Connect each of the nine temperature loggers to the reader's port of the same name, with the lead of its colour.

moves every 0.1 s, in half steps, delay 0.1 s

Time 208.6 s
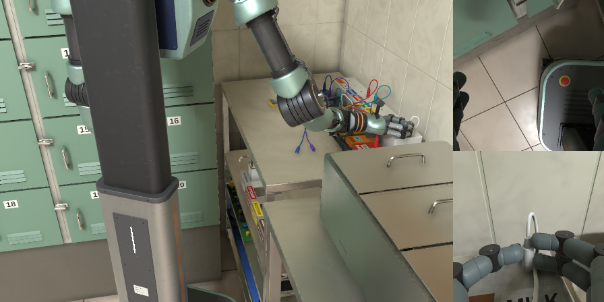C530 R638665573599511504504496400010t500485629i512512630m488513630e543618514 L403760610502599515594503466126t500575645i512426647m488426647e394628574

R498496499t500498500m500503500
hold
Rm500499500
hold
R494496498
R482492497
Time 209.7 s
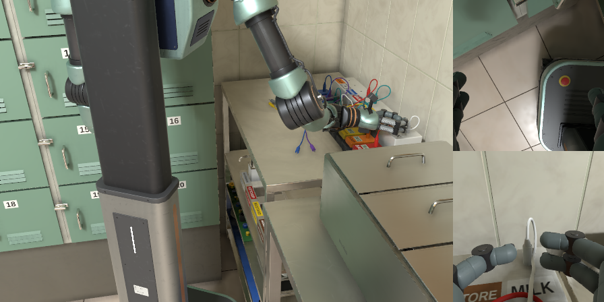C530 R631659573599513504504497400022t500480629i512519631m488518631e542616507 L403760610502599515594503466126t500575645i512426647m488426647e394628574

R444460498517468527500
R435472494513454522500
R430486501511444518500
R432498512511440516500
R429508522511438516500
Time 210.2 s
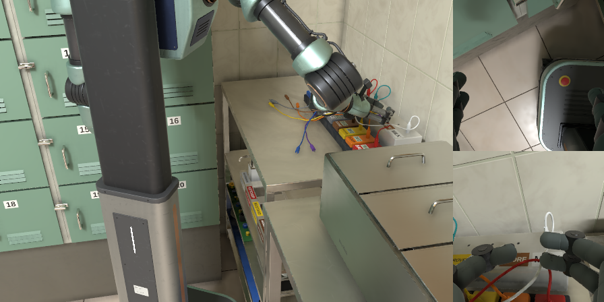C530 R615651574587532537534514407022t500480629i512519631m488518631e557590485 L403760610502599515594503466126t500575645i512426647m488426647e394628574

R427518528507438518500
R423524530502438521500
R424530529498440523500
R424538526490444527500
R427544521480448530500
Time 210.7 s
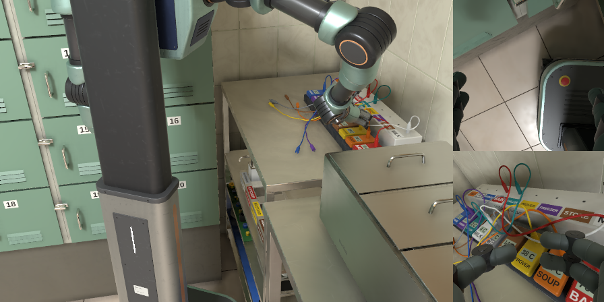C530 R594657582546542578575529441022t500480629i512519631m488518631e570570487 L403760610502599515594503466126t500575645i512426647m488426647e394628574

R437546521471454533500
R447542518465462534500
R455532514462472531500
R460522510460478528500
R452514507461478526500i500499500
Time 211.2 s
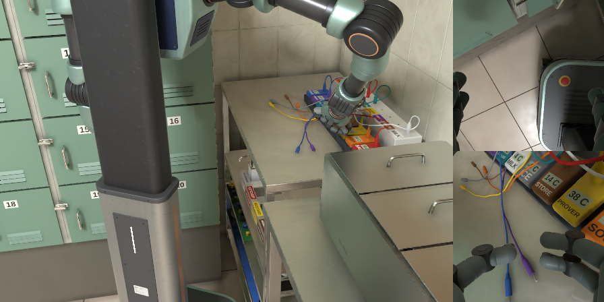C530 R577669587498569572583541462022t500480629i512519631m488518631e575568494 L403760610502599515594503466126t500575645i512426647m488426647e394628574

R444508501461478523500
R442510494460478513500
R444514491460476503500
R458520494462482491500
R468524499461488481500
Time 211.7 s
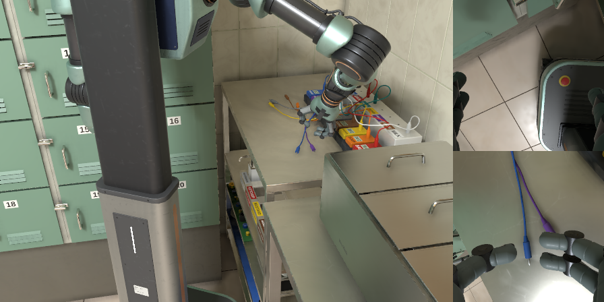C530 R563674586475589539585540464021t500480629i512518631m488518631e569583494 L403760610502599515594503466126t500575645i512426647m488426647e394628574

R476522505459494475500
R481514509456500472500
R480504510459504478500
R475496507465506484500
R482494501477506491500
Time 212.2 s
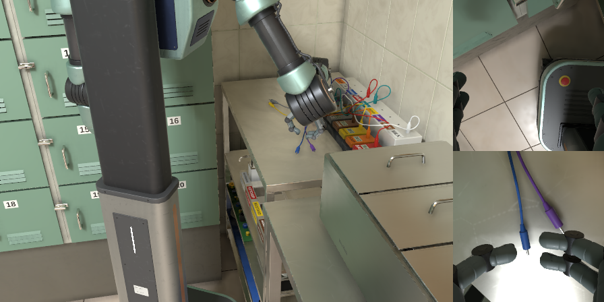C530 R558679587493600504591508459021t500480629i512518631m488518631e545614508 L403760610502599515594503466126t500575645i512426647m488426647e394628574

R492496497491502496500
hold
hold
hold
hold
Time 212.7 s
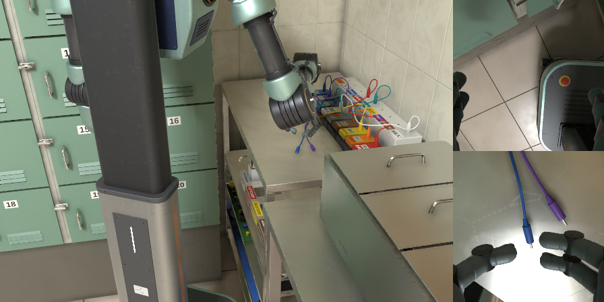C530 R556678587497600494590500456021t500480629i512518631m488518631e538620514 L403760610502599515594503466126t500575645i512426647m488426647e394628574

hold
R498500499
hold
hold
R497532498498484493500
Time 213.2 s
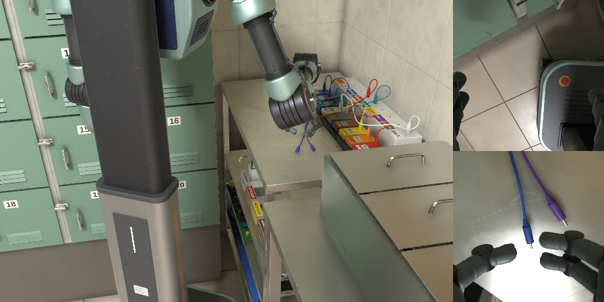C530 R556678587497600493590500456021t500480629i512518631m488518631e538620514 L403760610502599515594503466126t500575645i512426647m488426647e394628574

R494562498495468486500
R491558498496476489500
R494536501
R498522499501498498500
R500512497t500504500i500496500m500496500
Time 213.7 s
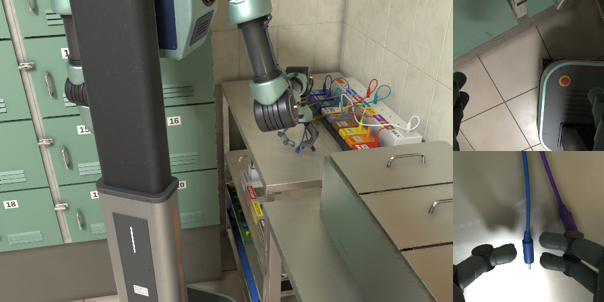C530 R555690587505599491595493470021t500480629i512518631m488518631e528624517 L402760610502599515594503466126t500575645i512426647m488426647e394628574

R500506497t500505500i500495500m500495500
Ri500495500m500495500
Rt500504500i500495500m500495500
Rt500503500i500495500m500495500
Rt500503500i500495500m500495500
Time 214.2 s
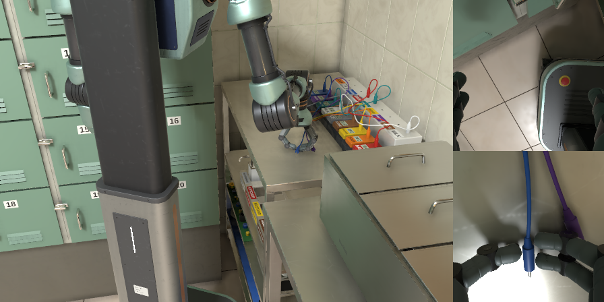C530 R555692587505600491595493471011t500485630i512513631m488513631e527624517 L403760610502599515594503466126t500575645i512426647m488426647e394628574

Rt500504500i500495500m500495500
Rt500499500i500495500m500500499
Rt500501499i500499499m500498499
Rt500506496i500495497m500494497
Rt500510494i500493495m500492496
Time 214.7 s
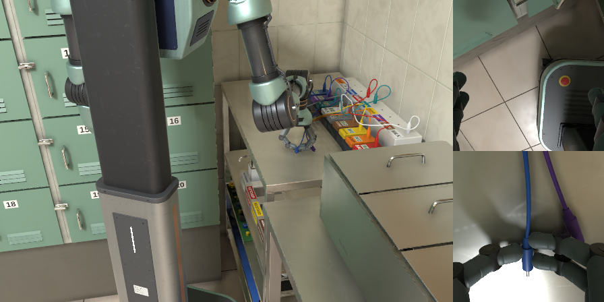C530 R555691587505600491595493471006t500486630i512508631m488510631e528624517 L403760610502599515594503466126t500575645i512426647m488426647e394628574

Ri500493496
Rm500492496
Rt500509495
R498500499
Ri500493496
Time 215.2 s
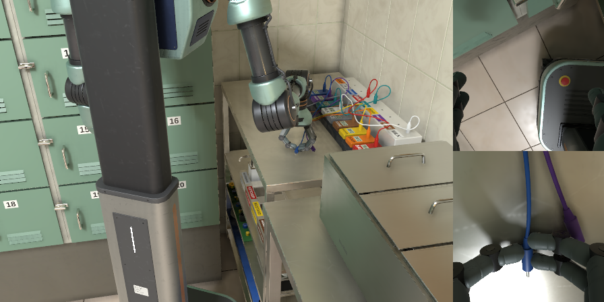C530 R555691587505600491595493471004t500487629i512507630m488509631e528624517 L403760610502599515594503466126t500575645i512426647m488426647e394628574

hold
hold
R501494498
R500486500
R499476502
R502470504500502500500
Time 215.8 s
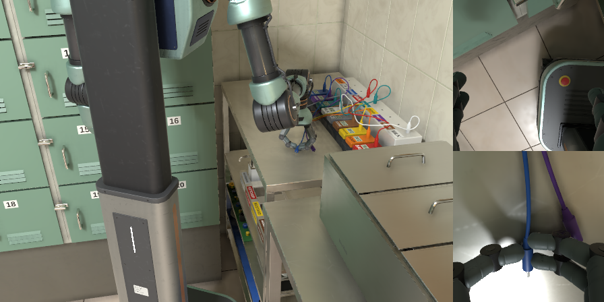C530 R555690587505600491595493471004t500487630i512507630m488509631e528624517 L403760610502599515594503466126t500575645i512426647m488426647e394628574

R517462510500510497500
R527460515499518494500
R520472510499514494500
R506490502
hold
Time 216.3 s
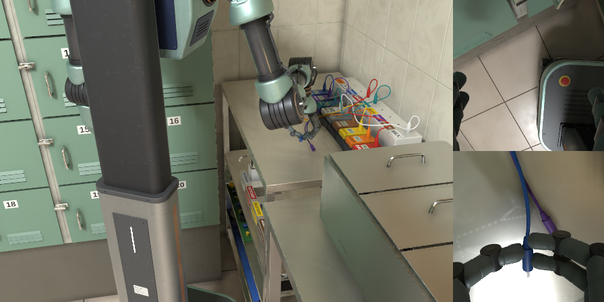C530 R559682590507599490592490462004t500487630i512507630m488509631e532623519 L403760610502599515594503466126t500575645i512426647m488426647e394628574

hold
R498498499 B500500501
B502499509
B505498523
B508497539
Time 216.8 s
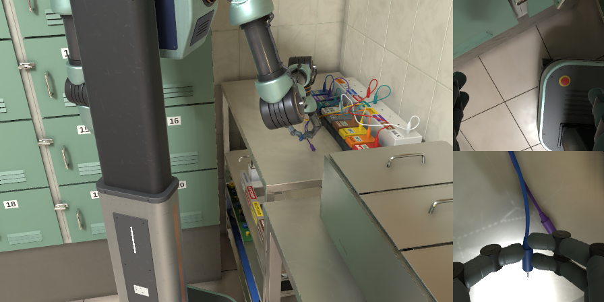C530 R559682591507599490592490463004t500487630i512507630m488509631e533623521 L402760610502599515594503467126t500575645i512426647m488426647e394628573

B510497553
B512496563
B513496568
B513496566
B512497563
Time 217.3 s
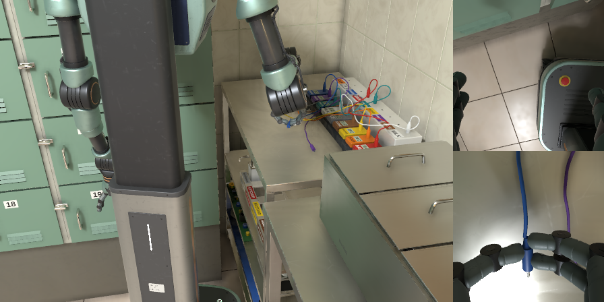C530 R549682618509599492598490482004t500487630i512507630m488509631e538623543 L392760604499599515599503487126t500575645i512426647m488426647e391628567

B510497554
B507497542
B504498526
R501498496502500501500
hold
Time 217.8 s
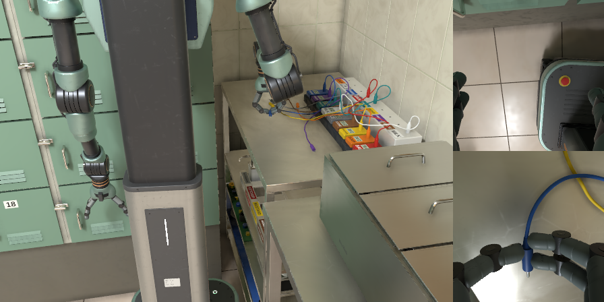C530 R536682640510599494599490500004t500487630i512507630m488509631e538623564 L383760598496599515600503505126t500575645i512426647m488426647e389628560

hold
hold
hold
hold
hold
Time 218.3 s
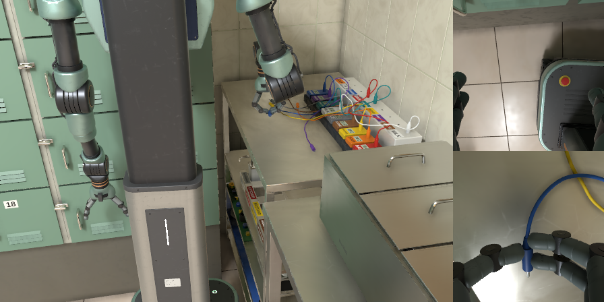C530 R536682639510599494600490500004t500487630i512507630m488509631e538623564 L383760597496599515600503505126t500575645i512426647m488426647e389628560

hold
R501498498503500502500
R507494500512500511500
R513490502525500521500
R517484500532502531500
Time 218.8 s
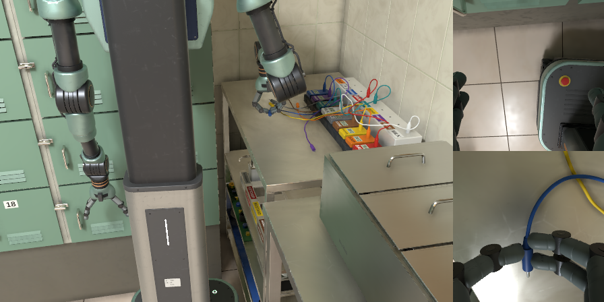C530 R536681640505600500600495500004t500487630i512507630m488509631e547619560 L383760597496599515600503505126t500575645i512426647m488426647e389628560

R514476498533504537500
R508468499531506538500
R503466502529510534500
R502466507529512531500
R504468511529514529500
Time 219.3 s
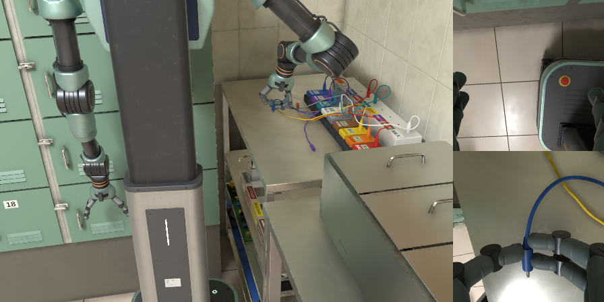C530 R539675641478594526597524498004t500487630i512507630m488509631e572597553 L384760597496599515600503505126t500575645i512426647m488426647e389628560

R511470516532516524500
R517472517535518521500
R523472517539518519500
R527468517543518516500
R537464515545520513500
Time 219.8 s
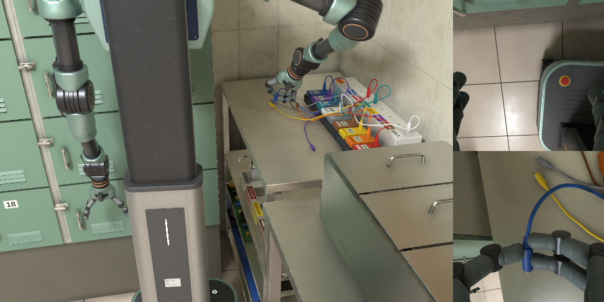C530 R542667646465574557589546494004t500487630i512507630m488509631e585575554 L383760597496599515600503505126t500575645i512426647m488426647e389628560

R547458510547522510500
R564452505548526506500
R578450503548532503500
R592456503541540498500
R605462506535546493500
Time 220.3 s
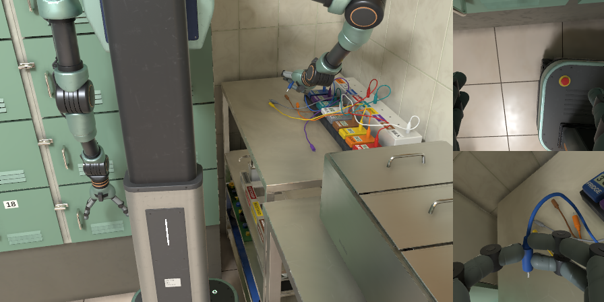C530 R558656650477541588583555497004t500487630i512507630m488509631e587568553 L383760597496599515600503505126t500575645i512426647m488426647e389628560

R613470509526552489500
R610478512518554489500
R609484514513556485500
R601486515509554484500
R596488518506556482500
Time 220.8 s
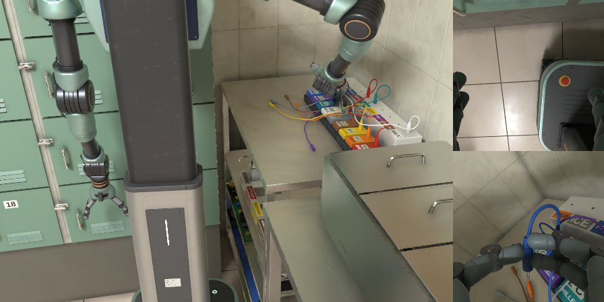C530 R593648653529519594580549465004t500487630i512507630m488509631e582579546 L384760597496599515600503505126t500575645i512426647m488426647e389628560

R583488519503554480500
R577492520497556478500
R570498519491556478500
R560506517485556479500
R550514517479556482500
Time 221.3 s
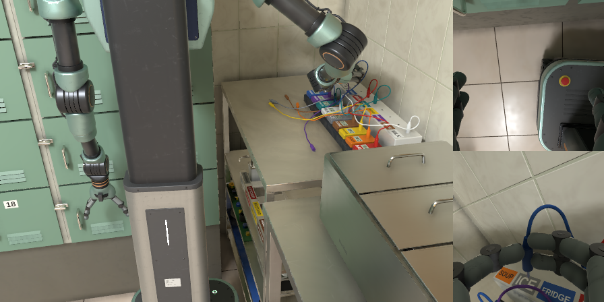C530 R615647657570510571564535431004t500487630i512507630m488509631e572596550 L384760597496599515600503505126t500575645i512426647m488426647e389628560

R537520515471554486500
R523524512467552491500
R513522510468544496500
R504520508472534501500
R499522502483520503500
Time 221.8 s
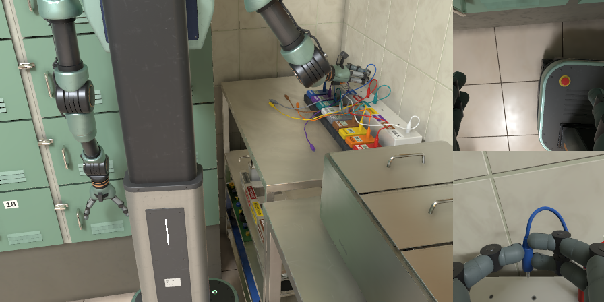C530 R625653659596513526526507404004t500487630i512507630m488509631e556614571 L383760597496599515600503505126t500575645i512426647m488426647e389628560

R497526498
R498516496
R500502497
hold
hold
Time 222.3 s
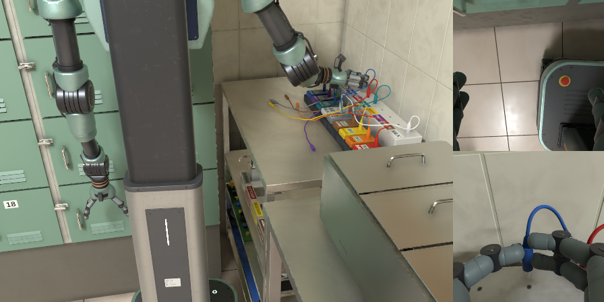C530 R625658659597516517517500401004t500487630i512507630m488509631e551616579 L383760597496599515600503505126t500575645i512426647m488426647e389628560

hold
hold
hold
R500494497
hold
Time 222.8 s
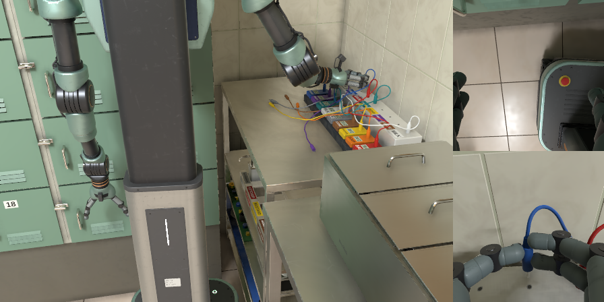C530 R625658659597516517517500401004t500487630i512507630m488509631e551616579 L383760597496599515600503505126t500575645i512426647m488426647e389628560

hold
hold
R491506496499500494500
R484514495499500492500
R490514497
R500508500
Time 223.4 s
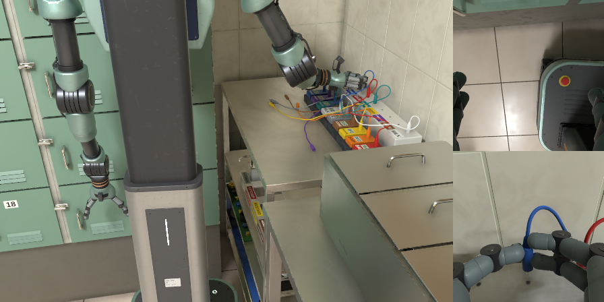C530 R624660659598513517517499401004t500487630i512507630m488509631e549617580 L383760597496599515600503505126t500575645i512426647m488426647e389628560

R501508498
R500508497
R498510499
R497512498
hold
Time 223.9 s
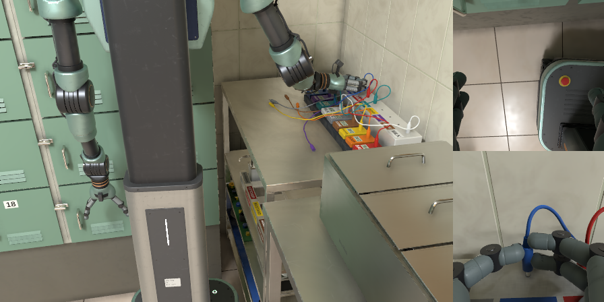C530 R624662659598512517517499401004t500487630i512507630m488509631e548618582 L383760597496599515600503505126t500575645i512426647m488426647e389628560

hold
R498502499498500499500
hold
R498504499t500511493i500491495m500490495
R497512498t500516489i500488492m500486492
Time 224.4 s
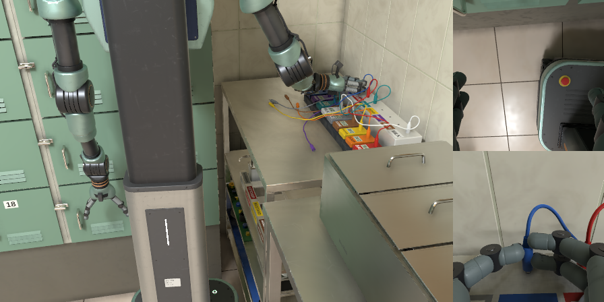C530 R624663659598513517517498402004t500487630i512507630m488509631e547618582 L383760597496599515600503505126t500575645i512426647m488426647e389628560

R495520496i500487492
R492528497t500517489
R491534496
Rm500485491
R495524496
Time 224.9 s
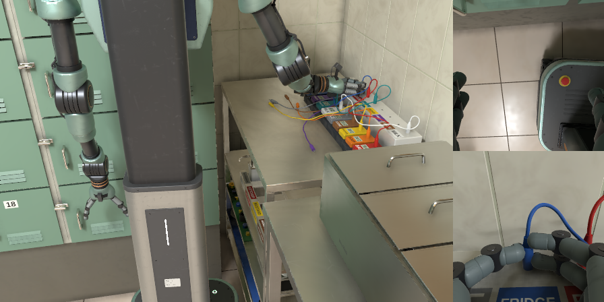C530 R623665659598512517518498402004t500488630i512507631m488510631e546618584 L383760597496599515600503505126t500575645i512426647m488426647e389628560

R498512496
R501498496
R502494497
hold
R500492497
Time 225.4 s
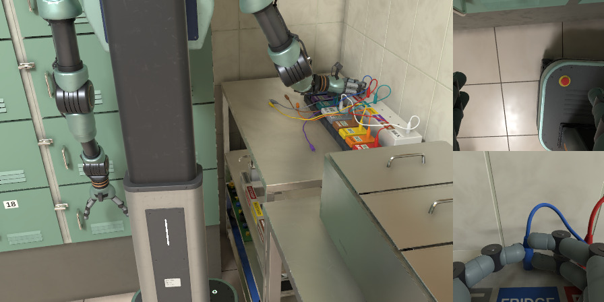C530 R624665659598514517518498402003t500488630i512507631m488510632e547618582 L383760597496599515600503505126t500575645i512426647m488426647e389628560

hold
hold
R500494497
hold
R500496497t500511491i500492494m500490493
R500498497t500501497i500503498m500501497
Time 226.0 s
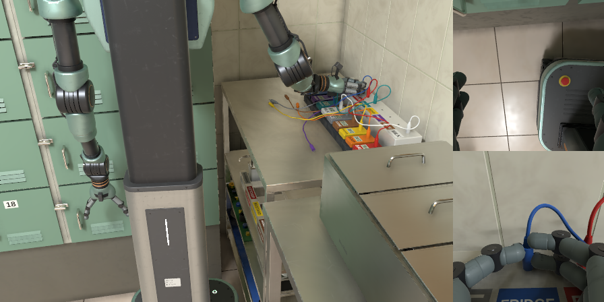C530 R624665659598513517518498402003t500488630i512507631m488509631e547618582 L383760597496599515600503505126t500575645i512426647m488426647e389628560

Rt500493500i500510500m500508499
Rt500492500i500512501m500510500
Rt500492501m500509500
Rt500494500i500505500m500504500
Ri500501500m500501500
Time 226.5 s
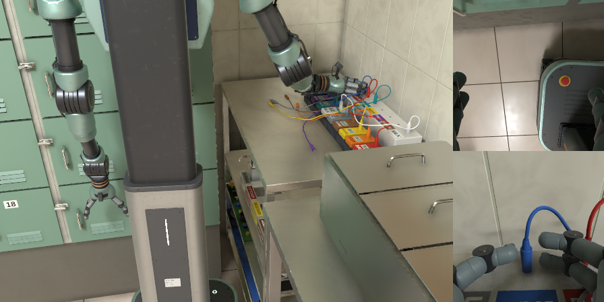C530 R624664659598513517517498402021t500480629i512518631m488518630e547618583 L383760597496599515600503505126t500575645i512426647m488426647e389628560

Rt500498500
R494498498
R485494497
R475488494t500501500
R464476491t500502500
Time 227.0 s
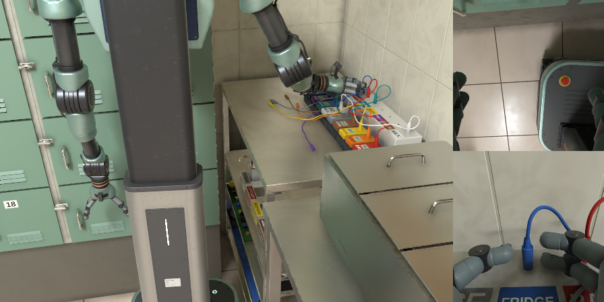C530 R622664659598513517518498402024t500477629i512519631m488519630e547618582 L383760597496599515600503505126t500575645i512426647m488426647e389628560

R461466489503498500500
R468464489509482502500t500502500
R477468491515464503500
R473472490518452506500
R464472491514446508500
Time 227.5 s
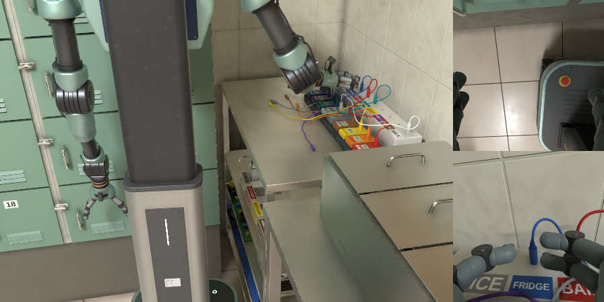C530 R614656658593513535535506407022t500480629i512519631m488519630e551618567 L383760597496599515600503505126t500575645i512426647m488426647e389628560

R454476496507442508500
R445482504502442507500
R437488511495440504500
R435496517485440497500
R437508521477438491500
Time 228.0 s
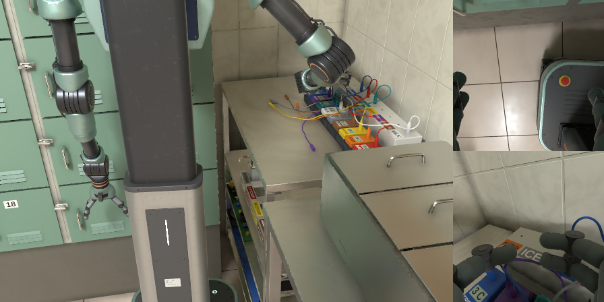C530 R597652660556519581581509442022t500480629i512519631m488519630e569599546 L383760597496599515600503505126t500575645i512426647m488426647e389628560

R438520524471438486500
R441528526464438478500
R443530527461436471500
R455524521470446473500
R464516515476454475500
